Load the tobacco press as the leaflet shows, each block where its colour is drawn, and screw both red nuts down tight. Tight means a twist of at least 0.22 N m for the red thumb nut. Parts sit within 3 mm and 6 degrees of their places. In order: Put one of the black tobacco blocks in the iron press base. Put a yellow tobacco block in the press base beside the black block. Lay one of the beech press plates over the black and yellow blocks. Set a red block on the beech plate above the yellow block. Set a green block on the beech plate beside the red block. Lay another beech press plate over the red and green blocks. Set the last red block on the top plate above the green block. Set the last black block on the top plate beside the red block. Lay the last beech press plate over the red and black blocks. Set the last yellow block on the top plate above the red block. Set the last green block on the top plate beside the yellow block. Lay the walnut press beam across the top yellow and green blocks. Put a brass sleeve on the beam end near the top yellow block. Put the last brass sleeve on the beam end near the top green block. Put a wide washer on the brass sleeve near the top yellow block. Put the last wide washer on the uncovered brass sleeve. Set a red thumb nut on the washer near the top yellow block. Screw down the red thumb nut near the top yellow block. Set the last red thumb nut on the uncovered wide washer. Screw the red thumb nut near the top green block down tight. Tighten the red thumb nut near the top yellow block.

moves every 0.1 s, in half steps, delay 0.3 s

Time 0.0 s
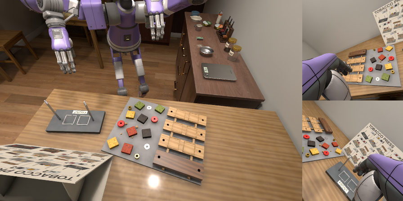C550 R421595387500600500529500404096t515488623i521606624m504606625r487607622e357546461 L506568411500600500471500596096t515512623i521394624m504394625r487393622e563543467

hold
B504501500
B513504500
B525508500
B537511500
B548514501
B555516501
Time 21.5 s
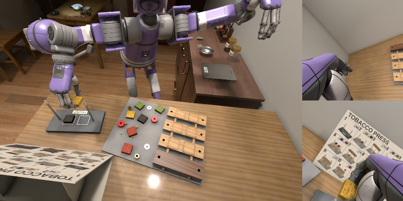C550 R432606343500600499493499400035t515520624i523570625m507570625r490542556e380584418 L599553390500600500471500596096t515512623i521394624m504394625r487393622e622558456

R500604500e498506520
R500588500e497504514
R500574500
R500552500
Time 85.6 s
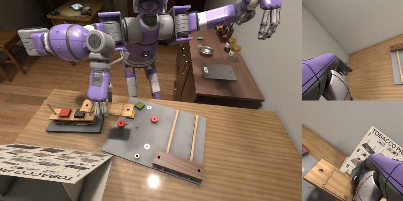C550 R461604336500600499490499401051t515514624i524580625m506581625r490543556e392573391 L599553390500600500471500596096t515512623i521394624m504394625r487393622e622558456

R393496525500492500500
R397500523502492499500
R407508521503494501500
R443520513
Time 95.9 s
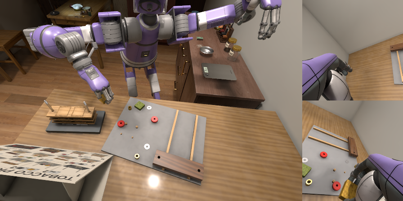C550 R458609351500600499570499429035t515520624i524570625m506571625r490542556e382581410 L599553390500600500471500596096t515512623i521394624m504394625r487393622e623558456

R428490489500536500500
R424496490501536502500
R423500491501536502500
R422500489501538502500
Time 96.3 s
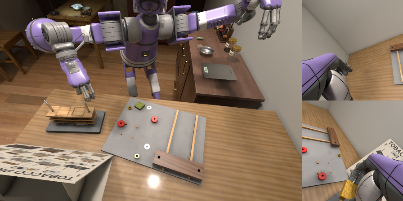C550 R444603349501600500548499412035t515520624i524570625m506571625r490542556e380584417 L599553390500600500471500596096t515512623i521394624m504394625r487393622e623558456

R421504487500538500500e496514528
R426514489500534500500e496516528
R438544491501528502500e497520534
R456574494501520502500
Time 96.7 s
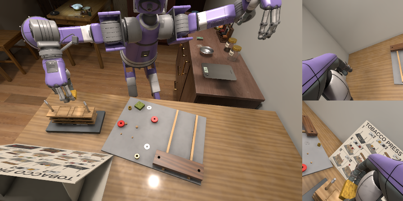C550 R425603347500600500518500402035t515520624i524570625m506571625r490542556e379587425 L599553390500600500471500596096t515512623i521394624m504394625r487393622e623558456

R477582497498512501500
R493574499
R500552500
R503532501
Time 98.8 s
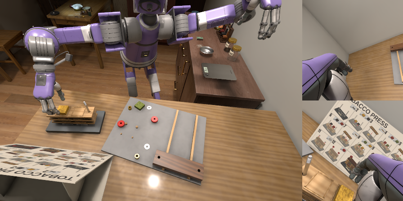C550 R414612345500600499498499400056t515511625i524582626m506583626r490541563e378589431 L598553390500600500471500596096t515512623i521394624m504394625r487393622e623558456

R601488478503518501500r500500501
R608498484500520500500
R605502493500520500500
R607504508500520500500
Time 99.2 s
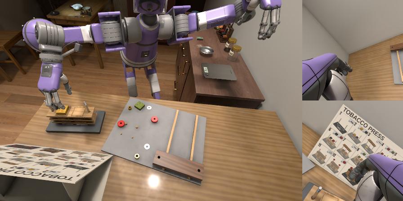C550 R431603341500600500487500401057t515511625i524582626m506583625r490540566e381582412 L599553390500600500471500596096t515512623i521394624m504394625r487393622e622558456

R605512519499520498500e558462411
R599526526499520498500
R592542529500520500500
R582556531500520500500
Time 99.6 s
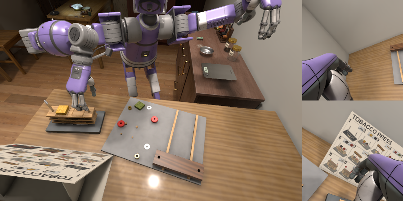C550 R454605342500600500472500404057t515511625i524582626m506583625r490540566e392574392 L599553390500600500471500596096t515512623i521394624m504394625r487393622e622558456

R578562537499520498500e578486431
R572562548501518497500e582470442
R569560556502518499500e594460446
R564558560500520500500e611460450
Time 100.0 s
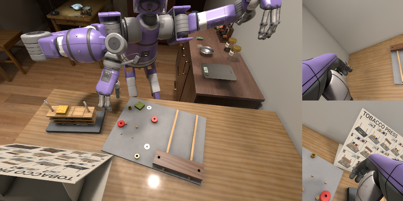C550 R473616349500600500458500409057t515511625i524582626m506583625r490540566e408570375 L599553390500600500471500596096t515512623i521394624m504394625r487393622e622558456

R560558562500520500500e621456459
R555558560502518499500e623472469
R551556555502516499500e615492474
R532548535501510497500e577496488
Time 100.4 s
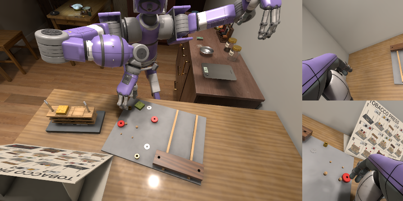C550 R487629362500600500446499416057t515511625i524582626m506583625r490540566e431561364 L599553390500600500471500596096t515512623i521394624m504394625r487393622e622558456

R512538514499506498500e541502494
R503520503500502500500
R500506500
hold
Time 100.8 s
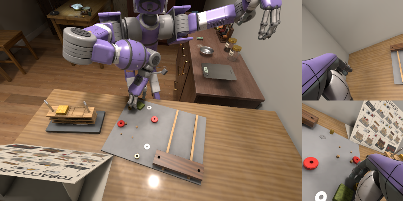C550 R494639369500600500439500420057t515511625i524582626m506583625r490540566e448560361 L599553390500600500471500596096t515512623i521394624m504394625r487393622e622558456

R500500500
R500502500t500502500i500497500m500497500
R502510499t500505500i500495500m500495500
R503520501i500495500m500495500
R503522501t500504500i500495500m500495500
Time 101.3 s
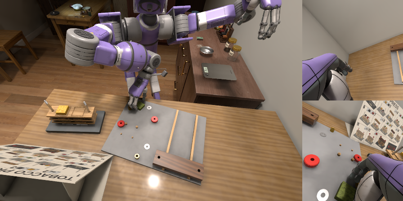C550 R494640370500600500439500421057t515511625i524582626m506583625r490540566e450561360 L599553390500600500471500596096t515512623i521394624m504394625r487393622e622558456

R500518500t500504500i500495500m500495500
Rt500504500i500495500m500495500
Rt500504500i500494500m500495500
R500500500t500504500i500494500m500495500
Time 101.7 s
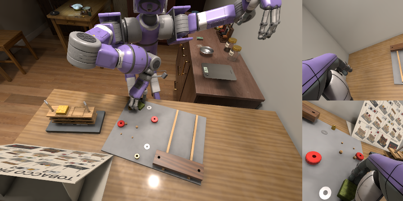C550 R494644370500600500439500421047t515515625i524577626m506577626r490540566e451563359 L599553390500600500471500596096t515512623i521394624m504394625r487393622e622558456

Rt500501500i500494500m500494500
Rt500502499i500498499m500499499
R500498500t500509499i499497499m500497499r500500499
R499484498t501517497i499495499m500496498r500500497
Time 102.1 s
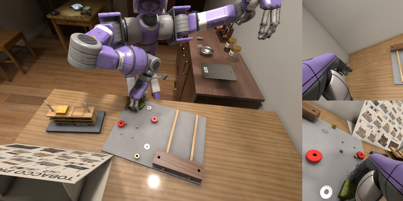C550 R494645370500600500439500421038t515518625i524571626m506571626r490540566e451564359 L599553390500600500471500596096t515512623i521394624m504394625r487393622e622558456

R495466493500498500500t501520496i499492498m500493498
R482448473499492498500i499491498m500492497r500500497
R465438452500486500500i499489497m500490497r500500497
R452438437500480500500e389464540
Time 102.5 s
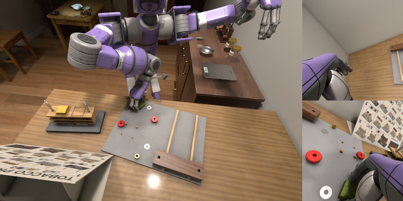C550 R494642369500600500439500421036t515520625i523570626m506571625r490540564e449562360 L599553390500600500471500596096t515512623i521394624m504394625r487393622e622558456

R447440429500478500500t502518496r500500497e382474549
R441438431500478500500e381502553
R435436438500476500500i499490498r500501497e381528558
R426434446498476501500e385546563
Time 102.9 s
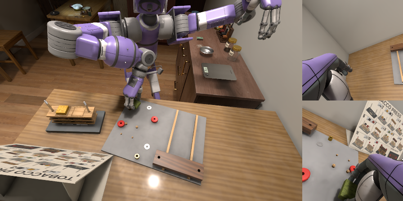C550 R486630358500600500449500414035t515520624i524570625m506570625r490540561e427555368 L599553390500600500471500596096t515512623i521394624m504394625r487393622e622558456

R423434454498476501500e397552566
R417436467500476500500r500501498e412554571
R410440476501476502500e422556573
R402454488499474503500e431558580
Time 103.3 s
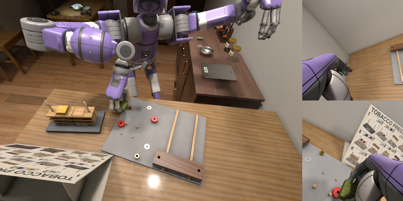C550 R474617347501600500462500407035t515520624i524570625m506570625r490541558e408560378 L599553390500600500471500596096t515512623i521394624m504394625r487393622e623558456

R395468498498474501500r500501499
R392484510500476500500
R395502518500478500500
R414538516499482503500
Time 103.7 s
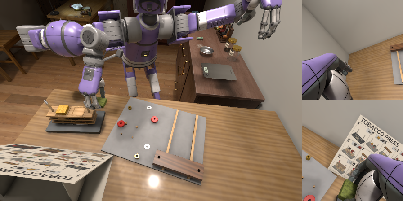C550 R455605341500600500479500402035t515520624i524570625m506570625r490542556e391572394 L599553390500600500471500596096t515512623i521394624m504394625r487393622e623558456

R440572512499486503500
R470584506
R490578502
R500560500
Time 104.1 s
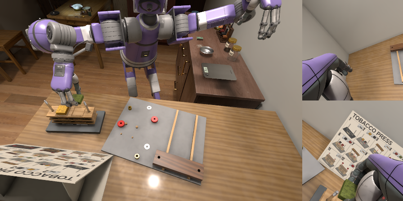C550 R431608344500600500497500400035t515520624i524570625m506570625r490543555e380586420 L598553391500600500471500596096t515512623i521394624m504394625r487393622e622558456

R501536502
R501518502
hold
hold
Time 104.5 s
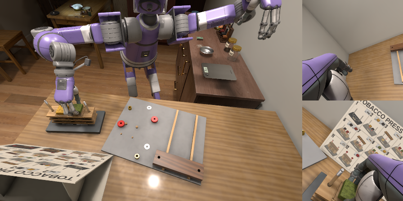C550 R429623345500600500499500400035t515520624i524570625m506570625r490543555e379588425 L599553390500600500471500596096t515512623i521394624m504394625r487393622e622558456

R499500498t501514497i499493498m500494498
R499498498t500505499i500498499m500498499
R499498498500502500500t500499500i500501500m500501500
Rt500499500i500501500m500501500
R500498500t500498500i500502500m500502500
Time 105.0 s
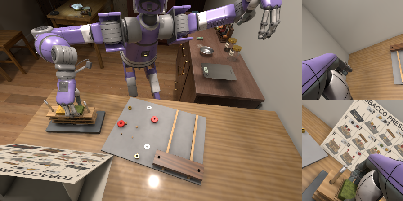C550 R429624345500600500499500400035t515520624i524570625m506570625r490543555e379588425 L599553390500600500471500596096t515512623i521394624m504394625r487393622e622558456

R500494500t500498500i500503500m500502500
R500484500t500495500i500507500m500506500r500499502
R500470500t500491500i500512500m500511500r500499505
R502446499t500486500i500515500m500515500r500497506
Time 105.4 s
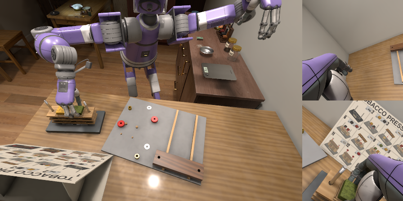C550 R429624345500600500498500400040t515517624i524572625m507572625r490543555e379588424 L599553390500600500471500596096t515512623i521394624m504394625r487393622e622558456

R507424497t500490500i500513500m500513500r500498506
R530424488502502499500r500499505
R557434474502504499500r500500504
R578462463500506500500
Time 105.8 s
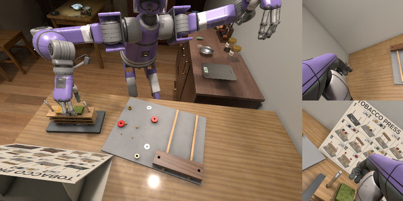C550 R429615344500600499498499400064t515506625i524586625m507585625r490541561e379586421 L599553390500600500471500596096t515512623i521394624m504394625r487393622e622558456

R590488456500506500500
R594506455500506500500r500500501
R595512457500508500500e558462409
R593518457500508500500e564464415
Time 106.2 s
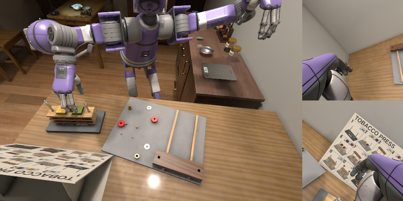C550 R440604340500600500495500400072t515503624i524591625m507590625r490540565e383580407 L599553390500600500471500596096t515512623i521394624m504394625r487393622e622558456

R593520457498508501500e569474420
R593528457498506501500e575484424
R593532457497506499500e581488430
R591532458499508498500e581490439
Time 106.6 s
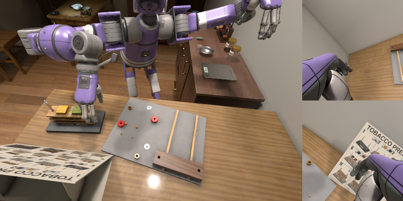C550 R460606330500600501489501401073t515503624i524591625m507590625r490540566e395572387 L599553390500600500471500596096t515512623i521394624m504394625r487393622e622558456

R593532457499508498500
R591530458500506500500
R591532458500506500500
R589530459497508499500
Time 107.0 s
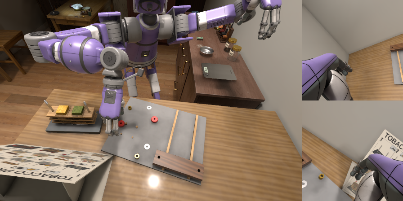C550 R480612321500600500484500401072t515503624i524591625m507590625r490540566e413569372 L598553390500600500471500596096t515512623i521394624m504394625r487393622e623558456

R589530459497508499500
R590532456498506501500e602508475
R590532456500506500500
R593530457499508498500
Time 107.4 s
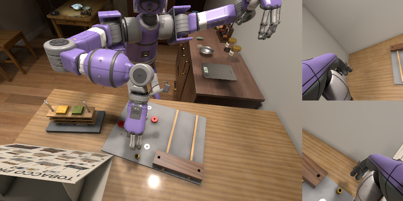C550 R500619312500600501478501402072t515503624i524591625m507590625r490540566e433570361 L599553390500600500471500596096t515512623i521394624m504394625r487393622e622558456

R591530458497506499500
R581532460498506501500
R572534466498506501500
R545534477497504499500
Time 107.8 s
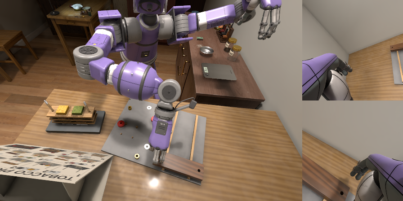C550 R522627302500600501472501404072t515503625i524591625m507590625r490540566e463575358 L599553390500600500471500596096t515512623i521394624m504394625r487393622e622558456

R519532488
R502520495
hold
R500502500
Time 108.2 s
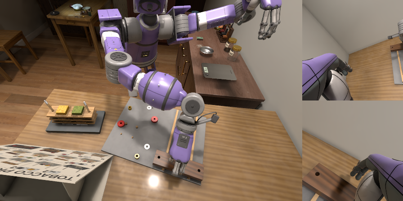C550 R535633296500600501469500405072t515503625i524591625m507590625r490540566e478580360 L599553390500600500471500596096t515512623i521394624m504394625r487393622e622558456

hold
hold
hold
R499512498t500504500i500495500m500495500
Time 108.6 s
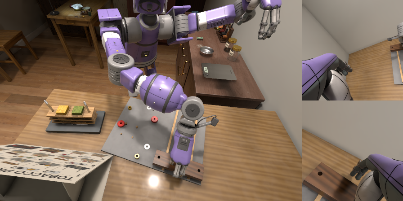C550 R535636295500600500469500405072t515503625i524591625m507590625r490540566e479581360 L599553390500600500471500596096t515512623i521394624m504394625r487393622e622558456

R498524496
R498528496t500504500i500495500m500495500
R499520498t500504500i500495500m500495500
R500512500t500504500i500495500m500495500
Rt500504500i500495500m500495500
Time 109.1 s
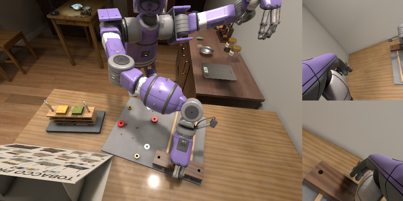C550 R535638295500600500469500405066t515506625i524587625m507587625r490540566e479583360 L599553390500600500471500596096t515512623i521394624m504394625r487393622e622558456

Rt500504500i500495500m500495500
Rt500504500i500495500m500499500
Rt500499500i500495500m500501500
Rt500509500m500496499r500500499
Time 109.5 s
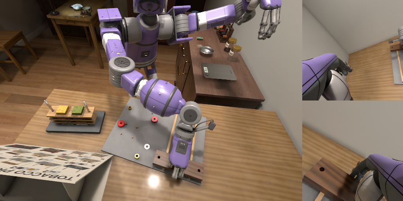C550 R535641295500600500469500405057t515510625i524582625m507582625r490540566e479585360 L599553390500600500471500596096t515512623i521394624m504394625r487393622e622558456

Rt501519498i499492499m500490498r500500497
R496498502500498500500t502528495i498489498m499487497
R485492506i498488498r500500497e475486493
R470482512500498500500t502527495i499486498m499486497r500500497e454478489
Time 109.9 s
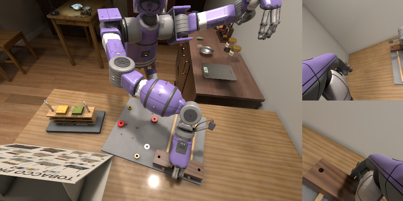C550 R535641295500600500469500405053t515511625i524579626m507579625r490540566e479585360 L599553390500600500471500596096t515512623i521394624m504394625r487393622e622558456

R446468522500496500500e422472485
R428458530500494500500r500500497e401466487
R415452535502494499500
R410450539502494499500r500501497
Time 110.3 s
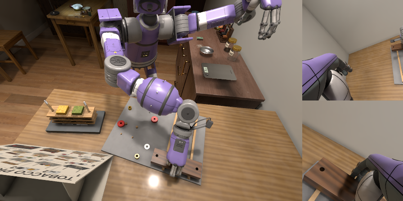C550 R532640296500600500470500404050t515513625i523579625m506579625r490540562e474582359 L599553390500600500471500596096t515512623i521394624m504394625r487393622e622558456

R406448541503494501500
R410450539501492502500
R410450539500492500500t501527494r500501498e399474527 Le498500501
R410450539502494499500e400476535
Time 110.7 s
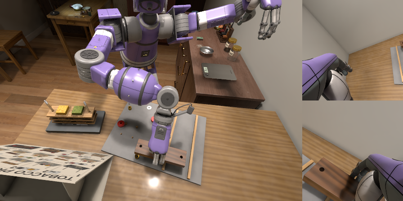C550 R512629305500600499475500403050t515513625i524578626m506578625r490541558e445574358 L599553390500600500471500596096t515512623i521394624m504394625r487393622e623558456

R410448539503494501500e408482540
R408446540501492502500r500501499e408482549
R408452540503492501500
R408448540502494499500
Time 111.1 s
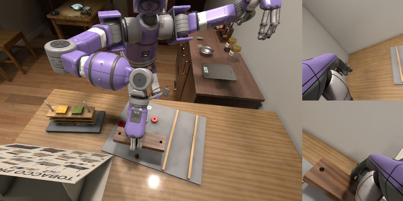C550 R495620312500600499480500402050t515513624i524578626m506578625r490542556e428571363 L599553390500600500471500596096t515512623i521394624m504394625r487393622e623557457

R406454541500494500500
R405462542501492502500
R403468542503492501500
R401474543502494499500
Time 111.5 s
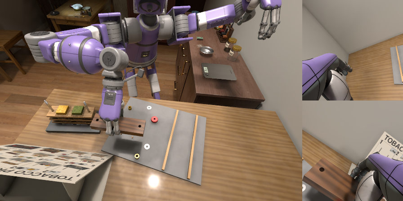C550 R473608322501600499486500401050t515513624i524578626m506578625r490543556e404569378 L599553390500600500471500596096t515512623i521394624m504394625r487393622e622558456

R399484544500494500500
R401488543501492502500
R401492543501492502500
R399494544502494499500
